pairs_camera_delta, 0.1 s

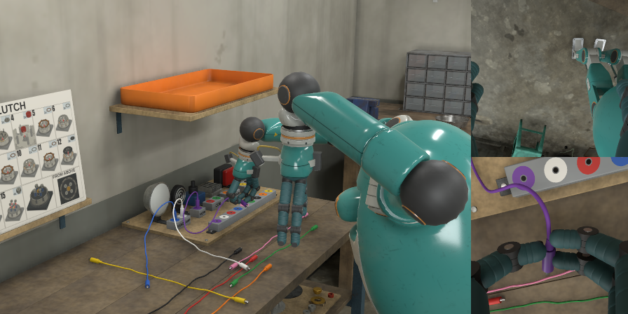R 15 135 1966, -14 91 40, 65 -22 73, 3, tips 0 -11 129, 12 8 129, -12 9 131. L 108 117 1193, 0 96 26, 25 -25 93, 126, tips 0 75 145, 12 -74 147, -12 -74 147. Base. Camera 752, 0 -96 -26

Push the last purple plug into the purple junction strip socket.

R: position x=-7 y=-2 z=+3 rotation rx=+3.7 ry=-14.0 rz=+2.1 grip=-3 thumb thumb_x=+0 thumb_y=+16 thumb_z=-11 index index_x=+0 index_y=-12 index_z=-7 middle middle_x=+0 middle_y=-15 middle_z=-9 | L: position x=+0 y=+0 z=+0 | base forward=+0 left=+0 turn_left=+0.0
